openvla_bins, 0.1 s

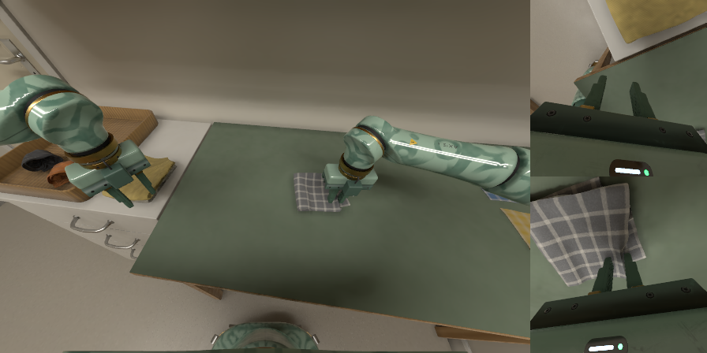R 204 63 508, 0 65 76, 100 2 -1, 20. L -292 43 410, 1 65 76, 69 -55 46, 40. Base. Head 0 50. Camera 1253, 0 -64 -77

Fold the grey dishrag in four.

129 127 128 128 128 128 46 128 128 128 128 128 128 94 128 128 128 128 128
